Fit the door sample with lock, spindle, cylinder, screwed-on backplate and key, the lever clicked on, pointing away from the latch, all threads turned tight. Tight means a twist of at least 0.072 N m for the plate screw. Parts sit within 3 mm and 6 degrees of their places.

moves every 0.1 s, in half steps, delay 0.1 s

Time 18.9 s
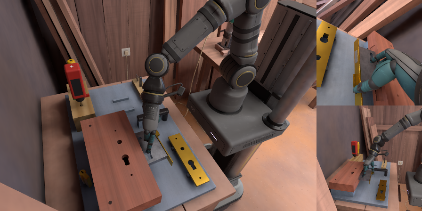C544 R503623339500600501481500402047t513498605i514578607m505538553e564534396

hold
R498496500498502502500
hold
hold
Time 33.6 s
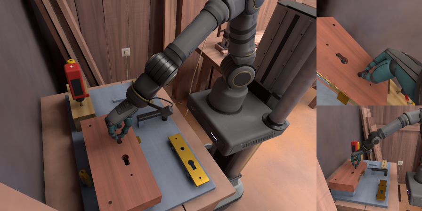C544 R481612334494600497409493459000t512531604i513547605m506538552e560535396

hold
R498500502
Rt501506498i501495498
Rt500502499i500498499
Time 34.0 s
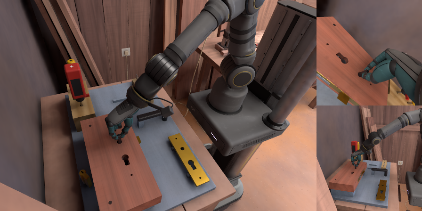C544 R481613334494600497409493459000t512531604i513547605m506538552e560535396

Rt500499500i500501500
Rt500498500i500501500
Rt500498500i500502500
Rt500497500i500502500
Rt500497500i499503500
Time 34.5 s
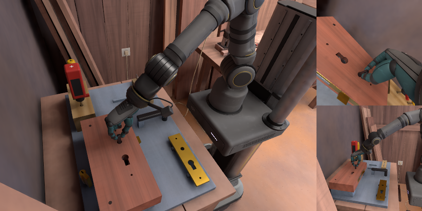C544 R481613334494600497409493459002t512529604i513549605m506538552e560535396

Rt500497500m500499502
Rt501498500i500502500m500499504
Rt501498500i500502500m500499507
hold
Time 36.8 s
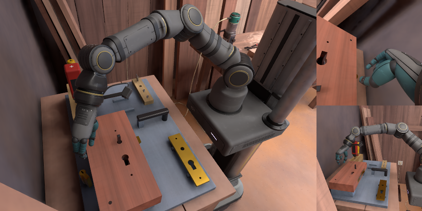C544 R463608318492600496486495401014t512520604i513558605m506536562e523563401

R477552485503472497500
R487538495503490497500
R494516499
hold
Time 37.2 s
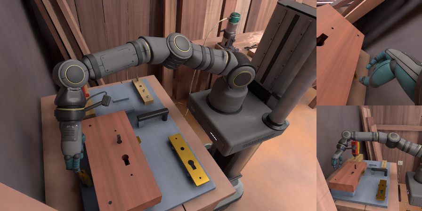C544 R458616314495600497508497400014t512520604i513558605m506536562e518577388

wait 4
R500498500
hold
hold
R500516500500498498500
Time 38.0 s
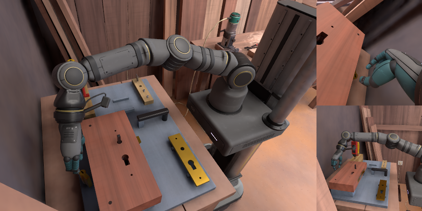C544 R458616314495600497508498400014t512520604i513558605m506536562e518577387

R502534502503498495500
R502544502
R500544502503500495500
R500538500
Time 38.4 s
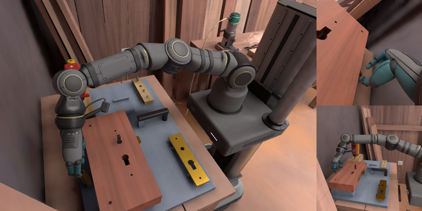C544 R459622314497600499509499400014t512520604i513558605m506536562e518579386

R500532500501500496500
R500518500
hold
hold
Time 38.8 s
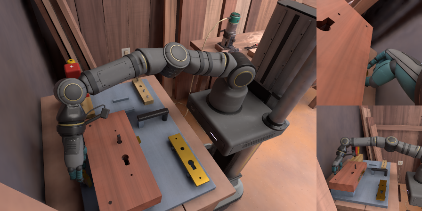C544 R458627314499600499509499400014t512520604i513558605m506536562e517582386

hold
R500502502
hold
R500502502
hold
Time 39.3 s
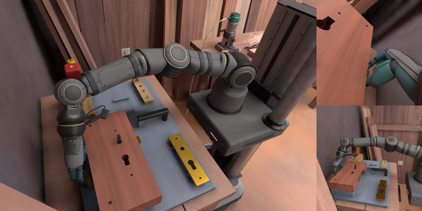C544 R458628314499600499509499400014t512520604i513558605m506536562e517583386

hold
Rt500504500i500496500
hold
Ri500496500
Rt500503500i500496500
Rt500503500i500496500
Ri500495500
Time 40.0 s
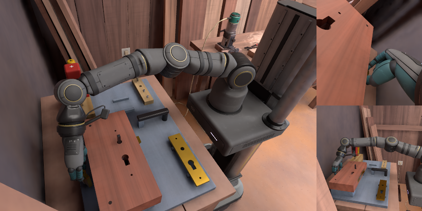C544 R458628314499600499509499400008t513524604i513554605m506536562e517583386

Rt501500500i500498499
Rt501504499i501495498m500500499
Rt500507498i501493497m500500497
Ri501494498
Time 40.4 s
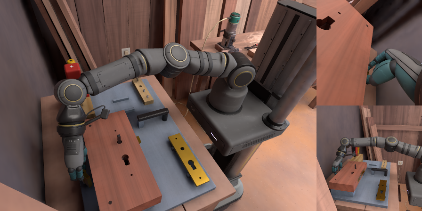C544 R458628314499600499509499400007t513524604i513551605m506536562e517583386

Rt500504499i501497499m500500497
Rm500500497
hold
Ri500496499
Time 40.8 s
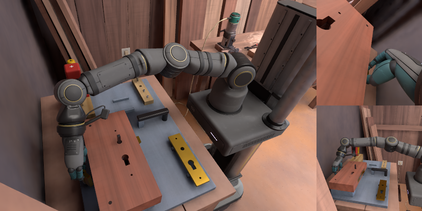C544 R458628314499600499509499400006t513525604i514551605m506536558e517583386

hold
hold
R500482502
R500466502
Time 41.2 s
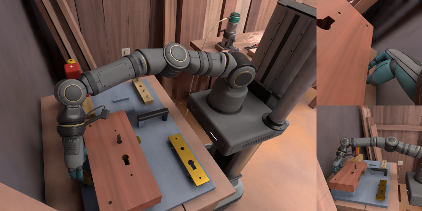C544 R458628314499600499509499400006t513525604i513551605m506536557e517583386

R500442500499500504500
R500428500496500507500
R502420502496500511500t501504499i501495499m500501499
R502422502496500511500t500504499i500496499
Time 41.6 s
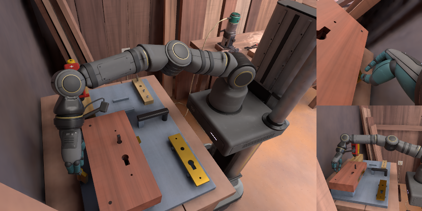C544 R458619314497600499509499400002t513528603i513548604m506536557e518579385

R503422503496500509500t499498501i499503501m499500506
R508424502496504507500t499500502i499500502
R529438508495516503500t500500502i500500502e514444556
R552458513497530497500t500504501i500497501m500500502
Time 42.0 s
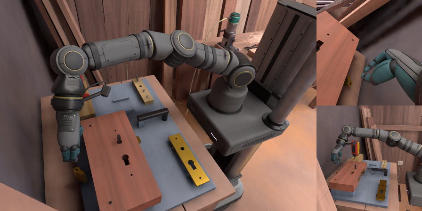C544 R459605314491600496508497400002t513528604i513548605m505536560e520572387

R573480520498542491500t500506500i501494499
R566494516498538489500t500507499
R541502511t500503499
Rt500507498i501493498m500500499
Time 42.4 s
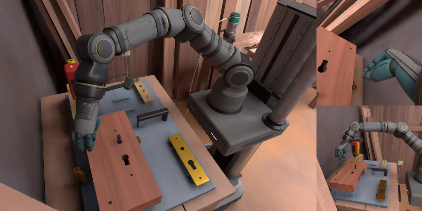C544 R469600316493600496486495401000t513533605i514544605m505536562e527558402

Rt500504499i500495499m500500497
R500500500500500500500t500504499
Rt501505498i501495498m500500497
Rt501506498m500500498
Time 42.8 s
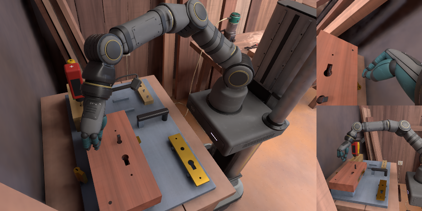C544 R471600317494600496483495402000t512533605i514542605m505536560e528556403

hold
Rt500504499i500501500m500500501
Ri500501500
Rm500500502
Rm500500502
Rt500504499i500501500
hold
Rm500500501
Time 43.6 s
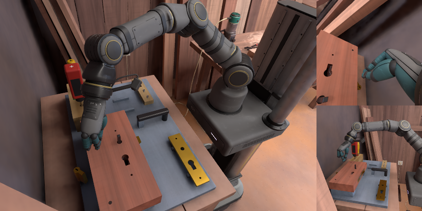C544 R471600317494600496483495402000t512532605i515541605m505536562e528556403

hold
hold
Ri500501500
hold
hold
Rt500503499
hold
hold
hold
Rt500504499
hold
hold
hold
hold
hold
hold
hold
hold
hold
Rm500500499
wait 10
R480508500497512487500
R458518497493524474500t500498499i500505501
R440528495492532463500t500491500i499514502m500500501
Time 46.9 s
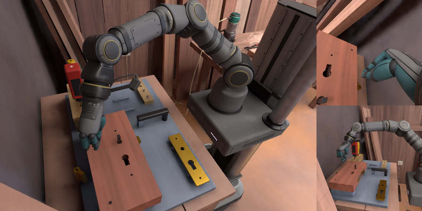C544 R470601317498600495479495402000t512533605i515542605m505536561e528557403

R436534494492534461500t500488499i498516500m500500502
R440546495492532461500
R450556495493526466500t500495500i499507499
R466560497495516474500i500503499
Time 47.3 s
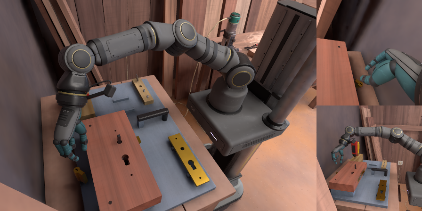C544 R459608315521597488459498409011t512522604i513555606m505536563e521568394

R482554498495508485500i500501500
R492536500t501501500
hold
hold
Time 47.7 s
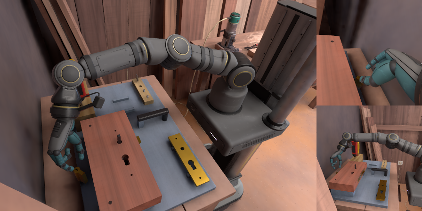C544 R456617315530594485454500411013t512522604i513557606m505536563e518577389

hold
R498518502498500498500
R498536502497500493500
R498548502495500493500
R498546502497500493500t500501500
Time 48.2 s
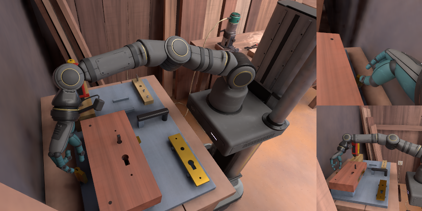C544 R456620315531594484454500411012t513522604i513557606m505536563e517579389

R500542502
R500534502
R500522500
hold
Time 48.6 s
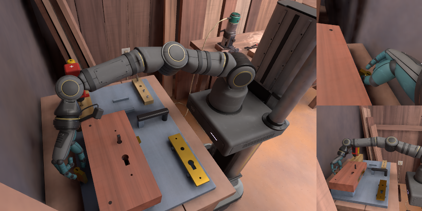C544 R456628315534593483454500411012t513523604i513557606m505536563e516583389

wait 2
Rt500502500i500498500
Rt500504500i500496500
Rt500504500
Rt500504500i500496500
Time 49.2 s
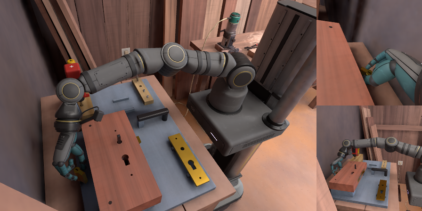C544 R456629315534593483454500411009t513524604i513556606m505536563e516584389

Rt500504500i500496500
Rt500504500i500496500
Rt499504500i500495500
Rt500501500i501495500
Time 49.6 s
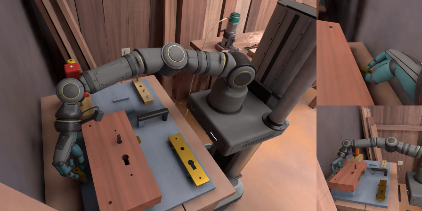C544 R456629315534593483454500411003t513529604i513551606m505536563e516584389

Rt500502499i500498499
Rt501505498i501496498m500500498
Rm500500497
Rt501507499i501494499
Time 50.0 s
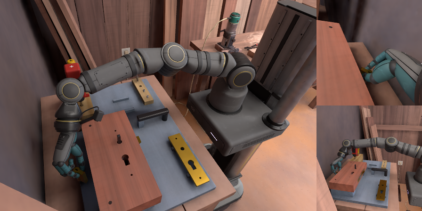C544 R456629315534593483454500411001t513529604i513549606m505536563e516584389

Rt500506499m500500497
Rt500505499m500500497
hold
hold
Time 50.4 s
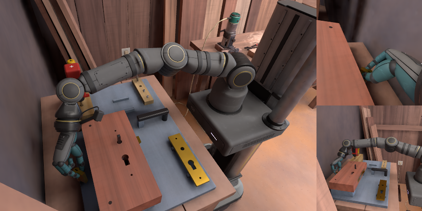C544 R456629315534593483454500411000t513530605i514549606m505537559e516584389

R500488502
R500476502
R502458502498500502500
R502444500497500503500
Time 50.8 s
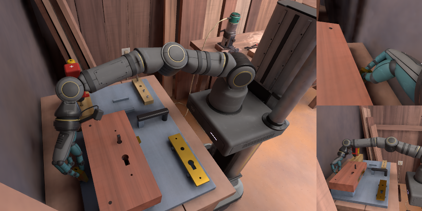C544 R455627315534593483454500411000t513530605i514549606m505537558e516583389

R502432502497500505500
R500428502496500507500t502506498
R500428502t502507498i501493497m500500499
R502430502497500505500t502508498i501492497m500501498
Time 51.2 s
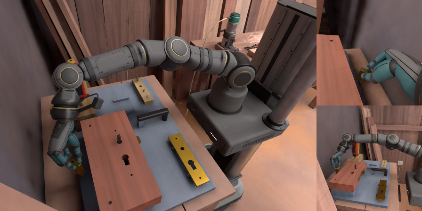C544 R456616315531593481454497411000t513530605i514549606m505537558e517578390

R508430502499504506500m500500498
R516432503496510507500t501509497i501491497m500500498
R530450504496520507500m500500498e526428567
R545470508497530505500m500500498e540416580
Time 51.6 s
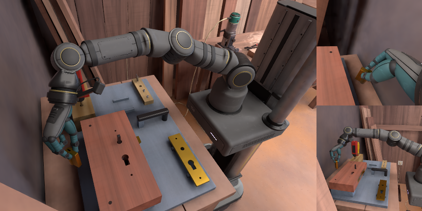C544 R457604315527594479452494413000t513530605i514548606m505537556e520571391

R557488510497538503500
R561498509496540501500
R561504509496540501500
R559504509496540499500m500501499
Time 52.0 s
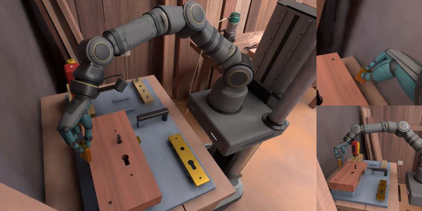C544 R465600316518594472435491425000t513530604i513548606m505537554e528556404

R557502510494540499500
R558502508492540498500
R559504511492540498500
R559506511493538496500
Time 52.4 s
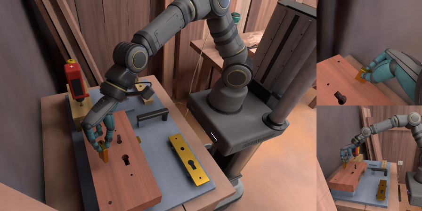C544 R476601317510593465418488444000t513530604i513548606m505538553e544542405

R555512512495530497500
R545516512497522497500
R528514510
R513506505498504500500
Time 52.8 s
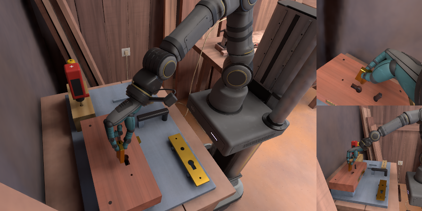C544 R485603319504591459408487463000t513530604i513548606m505538553e559535400

hold
R498498502500500500500
hold
hold
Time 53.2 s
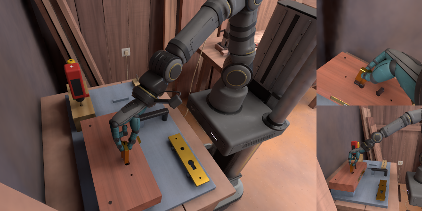C544 R487604320503591458407487465000t513530604i513548606m505538553e561535400

R495504503504496491500
R493508503508494481500
R493508503508494483500
hold
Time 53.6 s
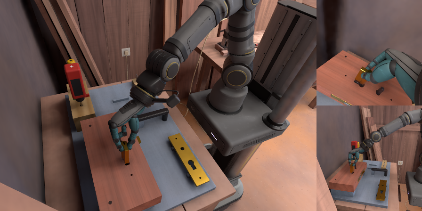C544 R487605320509592461407493463000t513530604i513548606m505538553e559535401

R500500502
hold
hold
R500502502498502500500
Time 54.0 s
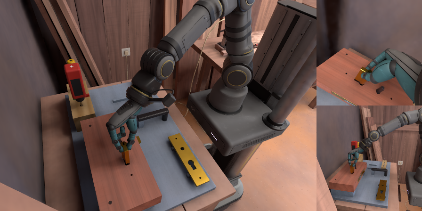C544 R487605320512592463408497462000t513530604i513548606m505538553e557536401

R500506502498504500500
R500510502
R500512500
hold
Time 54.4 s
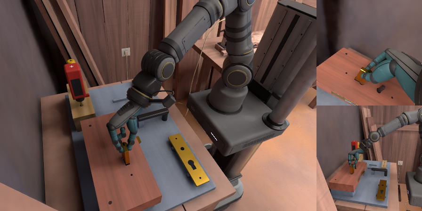C544 R487607320512592462407497463000t513530604i513548606m505538553e557536401

hold
R498500502
hold
hold
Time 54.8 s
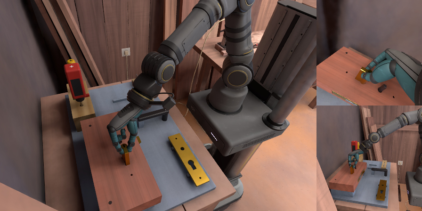C544 R487608320512592462407497463000t513530604i513548606m505538553e556536400

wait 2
R500510500
R500522498
R500530498
R500532498
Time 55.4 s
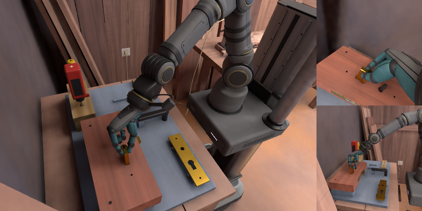C544 R487610320512592462407497463000t513530604i513548606m505538553e555536400

R500528498
R500524500
hold
hold
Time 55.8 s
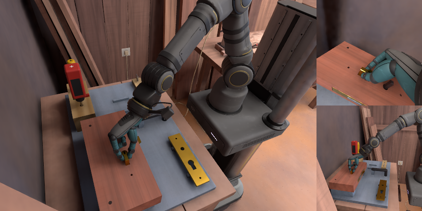C544 R487615319512592462407497463000t513530604i513548606m505538553e553537399

R500500502
hold
hold
hold
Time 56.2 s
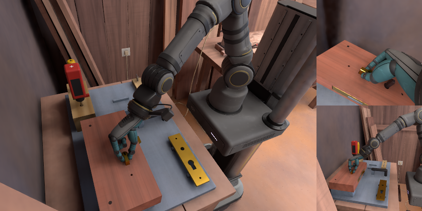C544 R487616320512592462407497463000t513530604i513548606m505538553e553538399

Rt501507498i501493498
Rt500502499i500498499
Rt500499500i500501500
Rt500499500i500501500
Rt500498500i500502500
Rt500498500i499502500
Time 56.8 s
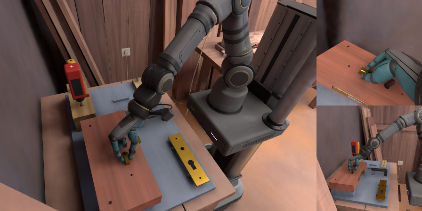C544 R487616320512592462407497463003t513529605i513550606m505538553e553538399

Rt500494500i499506500m500500501
Rm500501503
Rt500497500i500503500m500500504
Rm500499507
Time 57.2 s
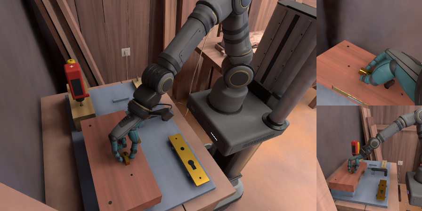C544 R487616320512592462407497463011t513524605i512555606m505538555e553538399

hold
Rm500500503
Rm500500502
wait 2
R506478501504500501500t500496500i500504499m500500501
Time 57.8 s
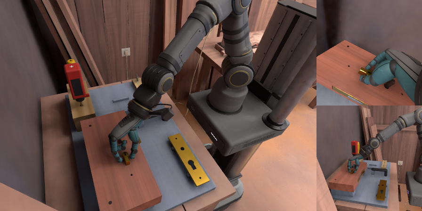C544 R487616320512592462407497463010t513524605i513555606m505537561e553538399

R518460502510500502500t500490500i500510499
R544460505521498507500t500485500i500515500
R568476509530496511500t500482500i500518500
R585492514538496512500t500481500i500518500
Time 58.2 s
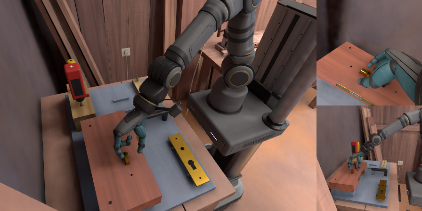C544 R492611320510595470407497462026t513513605i513566606m505537562e559535398

R590500518538498512500t500481499i500516499
R599510525536498512500t500485498i500514498
R606518531533498509500
R609530536523498507500i500505499e608506503
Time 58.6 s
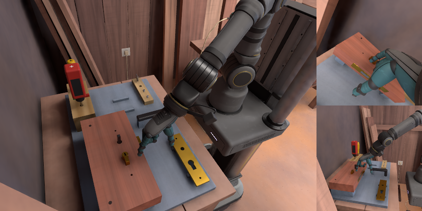C544 R509611325502600492408499460057t512493604i513586604m505537562e576533395

R606542541514498503500
R592556540t500499500
R574564535
R548566523
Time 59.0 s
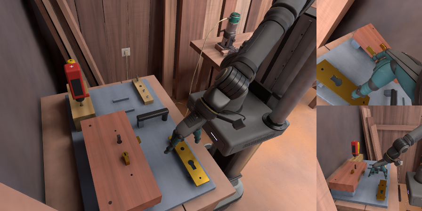C544 R527619332499600500409499459061t513490603i513589604m505537562e594534397

R528560514
R511540506
hold
hold
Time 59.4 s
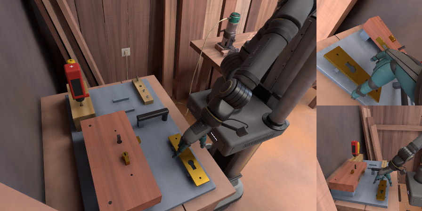C544 R533629334500600500409500459061t513490603i513589604m505537562e598536394

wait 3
R496500499
hold
R496500499
hold
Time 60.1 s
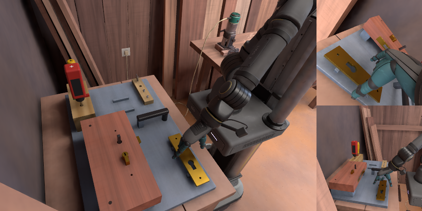C544 R532629334500600500409500459061t513490603i513589604m505537562e598536394

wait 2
Ri501500500m500499504
Ri504500500m499504519
Ri506500501m499518536
Ri506501500m499546538
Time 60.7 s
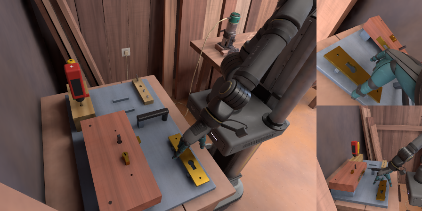C544 R532629334500600500409500459060t513490603i514588604m505536567e597535394

Rm500545525
Rm502533509
Rm501518500
hold
